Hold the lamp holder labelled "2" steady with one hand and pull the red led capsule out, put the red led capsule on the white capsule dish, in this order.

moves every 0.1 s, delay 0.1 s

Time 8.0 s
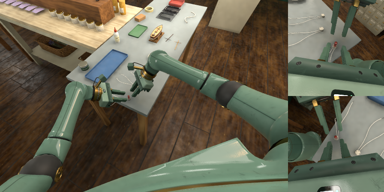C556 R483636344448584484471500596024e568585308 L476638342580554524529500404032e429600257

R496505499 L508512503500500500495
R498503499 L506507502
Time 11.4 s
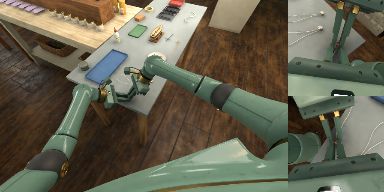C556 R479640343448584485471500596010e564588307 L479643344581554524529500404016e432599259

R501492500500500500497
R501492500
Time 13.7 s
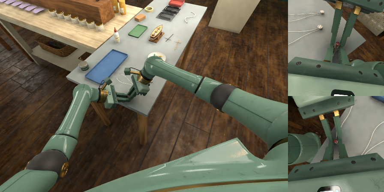C556 R479641343448584485471500596009e564588307 L479643344580554524529500404016e432599259

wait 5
R500499500
R500498500
R500496499
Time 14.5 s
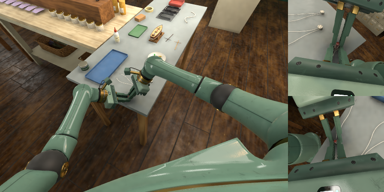C556 R479641343448584484471500596009e564588307 L479643344580554524529500404016e432599259

R500496499
R500495499
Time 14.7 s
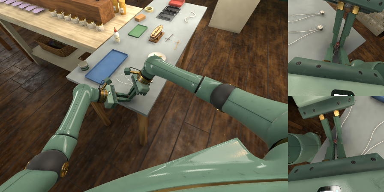C556 R479641343448584485471500596009e565588307 L479643344581554524529500404016e432599259

R500495500
R500494500
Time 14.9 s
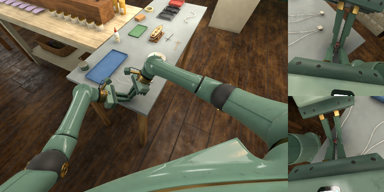C556 R479640343448584485472500596009e565588307 L479643344581554524529500404016e432599259

R500495499
R500496499
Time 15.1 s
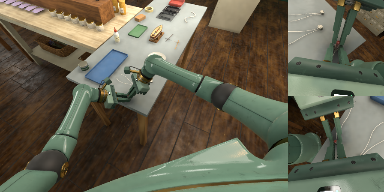C556 R479639343448584485471500596009e565587307 L479643344581554524529500404016e432599259

R500496500
R501496500
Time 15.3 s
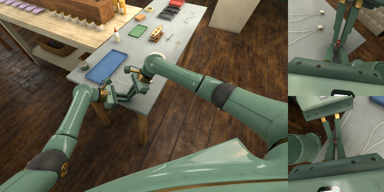C556 R479638343447584485471500596009e565587308 L479643344580554524529500404016e432599259

R501496500
hold
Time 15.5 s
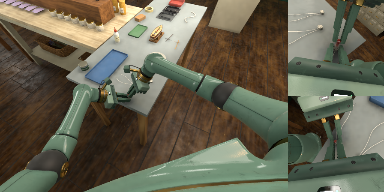C556 R479637343448584485471500596009e565587308 L479643344581554524529500404016e432599259

hold
R500499500500499499500 L500500500500500500514
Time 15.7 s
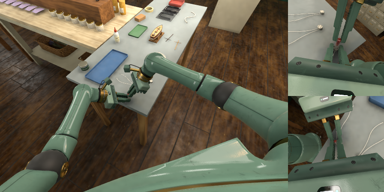C556 R479637343448584485471500596009e565586308 L479643344580554524529500404016e432599259

R501494502503497498500
R504490505506495497500
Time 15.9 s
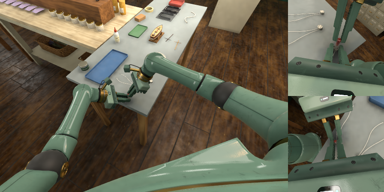C556 R479637343448584484471500596009e565586308 L479643344581554524529500404016e432599259

R509487511509492495500
R513487518512489494500 L500499499
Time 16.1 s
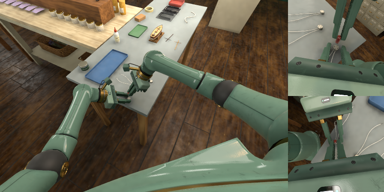C556 R480635344450586486468496595009e566585309 L479643344581554524529500404030e432599259

R516489523513488493500 L496496498
R517492525513488492500 L491493496
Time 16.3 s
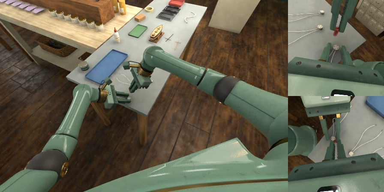C556 R483632348455589490460490591009e566582311 L479643344581554524529500404030e432599259

R517494525514488492500 L485489495
R517495525514488493500 L481486494
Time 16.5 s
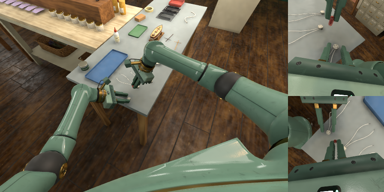C556 R486630354461592495451484586009e566580313 L477642343580554524529500404030e431600258

R518495526514488493500 L477482492
R517496526514488493500 L474478491500500500540
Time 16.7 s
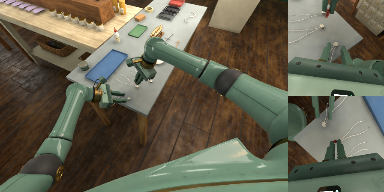C556 R490629359466594501442479579009e566578314 L473639342580554525529500404030e428600256

R517497526514488493500 L473474491500500500540
R517498526513488493500 L474472491500501499540
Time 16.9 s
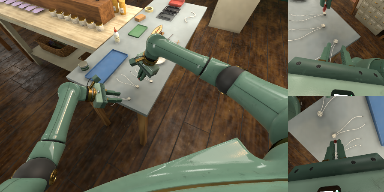C556 R494628365471595507434474571009e566576315 L468635340580555525530500404030e424601254

R517498527514489493500 L475471492500501499540
R517498526514489493500 L476472493500500500540
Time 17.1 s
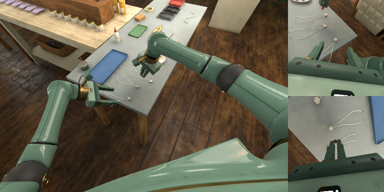C556 R498628370475596514427472562009e567575316 L462629338580554525529500404070e419601252

R517499526514488493500 L481476494
R517500526514488493500 L487482495
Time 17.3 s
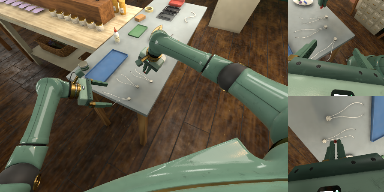C556 R501628376478595522420470552009e568574316 L457623337580555525530500404110e414600251

R517500527514488493500 L493490497500501499500
R516500527514488493500
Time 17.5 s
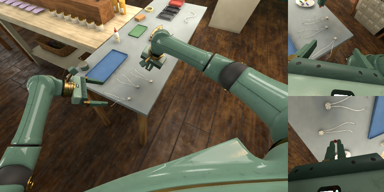C556 R505628382481594529414470541009e568574317 L454619336580555525530500405110e411599250

R516500526514488493500
R516500526514489493500
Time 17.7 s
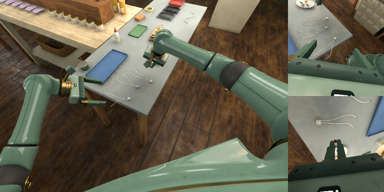C556 R508628388483592536409471530009e569573317 L453618336580554525529500404110e410599250

R516501526514488493500
R516502526514488493500
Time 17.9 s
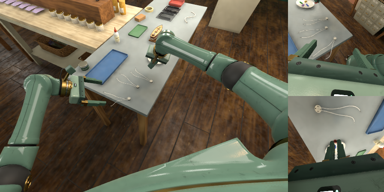C556 R512628393484588544406474519009e570573317 L453618336581554524529500404110e410599250

R515502526514488494500
R515503526514488494500
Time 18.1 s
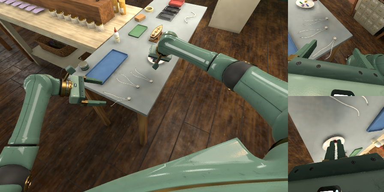C556 R516629399485585551403478508009e571573317 L453618336581554524529500404110e410599250

R515504525514488493500
R514506524514488493500
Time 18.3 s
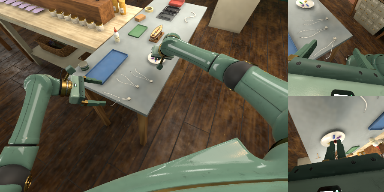C556 R519630405484580558402482497009e571573316 L453618336581554524529500404110e410599250

R513508523514488494500
R512511521514489494500
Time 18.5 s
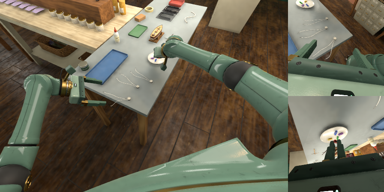C556 R522631410482575564402488487009e571573317 L453618336581554524529500404110e410599250

R508512515512491495500
R504511508508493496500
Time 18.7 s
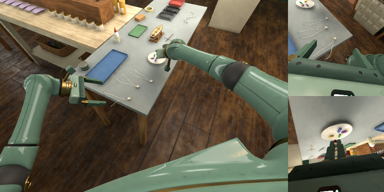C556 R525633415480569569403495477009e569573317 L453618336581554524529500404110e410599250

R502507503504496498500
R500502500
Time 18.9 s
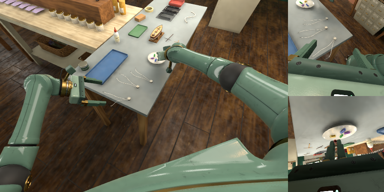C556 R526636417478565572404500472009e568574316 L453618336581554524529500404110e411599250

hold
hold
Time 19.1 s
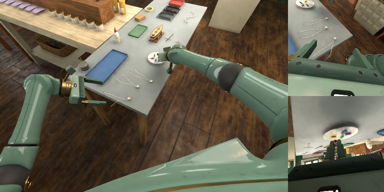C556 R526637417478565573405501470009e567574316 L453618336581554524529500404110e410599250

R499503501
R499507503
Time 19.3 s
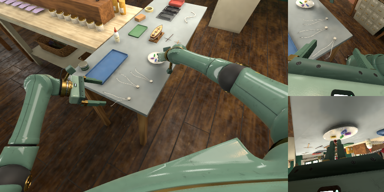C556 R526637417478565573404501470009e567574316 L453618336581554524529500404110e411599250

R499509504
R499510503
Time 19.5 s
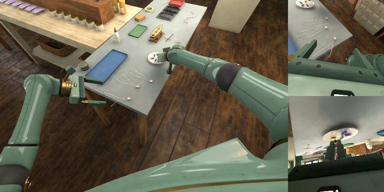C556 R526638418478565573404500470009e565574317 L453618336581554524529500404110e410599250

R500509502
R500507501501500501500
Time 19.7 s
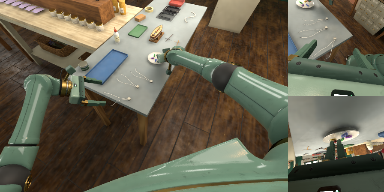C556 R525640419478565573404500470009e562574317 L453618336581554524529500404110e411599250

R500505500
R500504499
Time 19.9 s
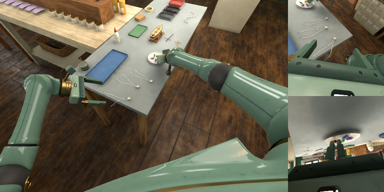C556 R525642419477564573405500470009e559575317 L453618336581554524529500404110e411599250

hold
R500501500
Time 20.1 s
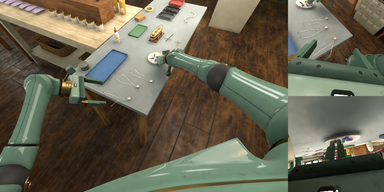C556 R525643419477564573404500470009e558575317 L453618336581554524529500404110e410599250

R500500500
hold
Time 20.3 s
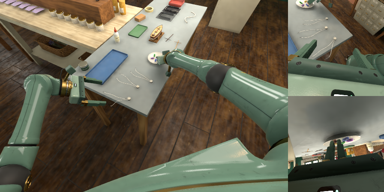C556 R525643419477564573404500470009e557575317 L453618336581554524529500404110e410599250

hold
R500500499500500500510
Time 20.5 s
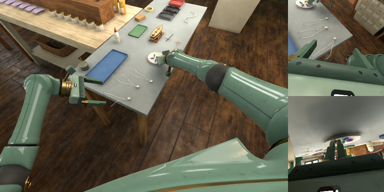C556 R525643419477564573404500470009e557575317 L453618336581554524529500404110e410599250

R500500499500501500507
hold
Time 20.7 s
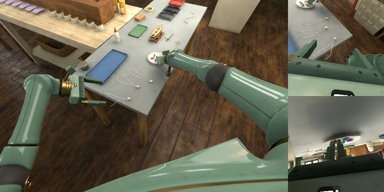C556 R525643419477564574404500470011e557575317 L453618336581554524529500404110e410599250

hold
R500498500
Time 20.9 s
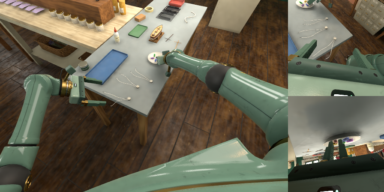C556 R525643419478564574404500471016e558575317 L453618336581554524529500404110e410599250

R500494499
R501489498
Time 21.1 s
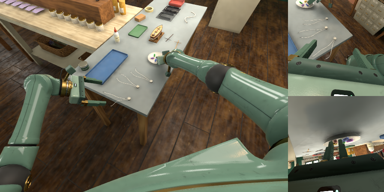C556 R525643419478564574404500471016e558575317 L453618336581554524529500404110e410599250

R502483496
R502478494
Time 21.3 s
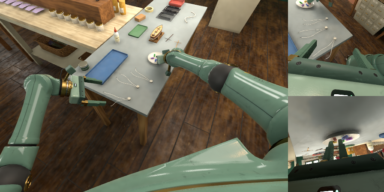C556 R525641419478564574404500471016e561575317 L453618336581554524529500404110e411599250

R503472491
R504467488500499500540
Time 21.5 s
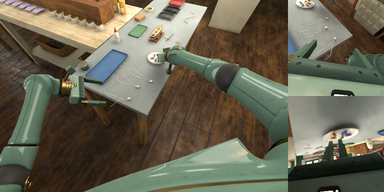C556 R526637417478564574404500471016e567575316 L453618336581554524529500404110e410599250

R505466486500499500540
R505468485500500500540
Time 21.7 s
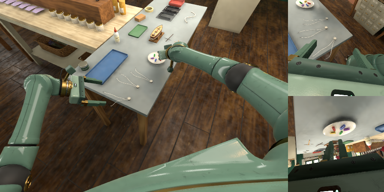C556 R527630415478564574404500471018e574573315 L453618336581554524529500404110e411599250

R503475487499500500540
R502482490499500500540
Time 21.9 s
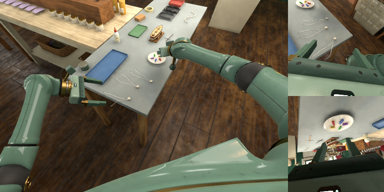C556 R528623412478564574404500471058e581571314 L453618336581554524529500404110e410599250

R501490495500500500523
hold
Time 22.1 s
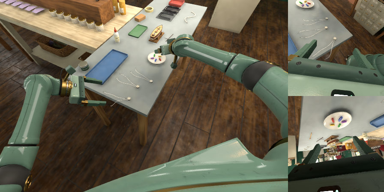C556 R528619410478564573404500471098e584570313 L453618336581554524529500404110e410599250

hold
hold
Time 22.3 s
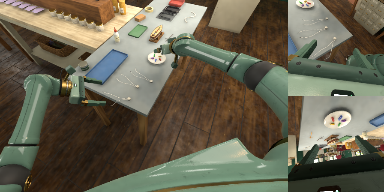C556 R528618409478564574404500471110e585570313 L453618336581554524529500404110e410599250

hold
hold
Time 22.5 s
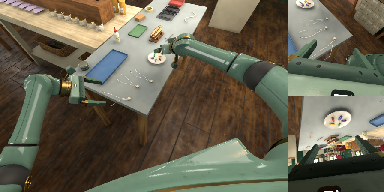C556 R528618409478564574404500471110e585570313 L453618336581554524529500404110e410599250

hold
hold
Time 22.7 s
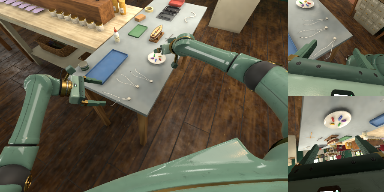C556 R528618409478564574404500471110e585570313 L453618336581554524529500404110e410599250

hold
hold
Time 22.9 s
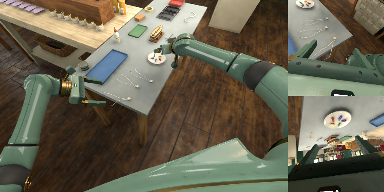C556 R528618409478564574404500471110e585570313 L453618336581554524529500404110e410599250

done
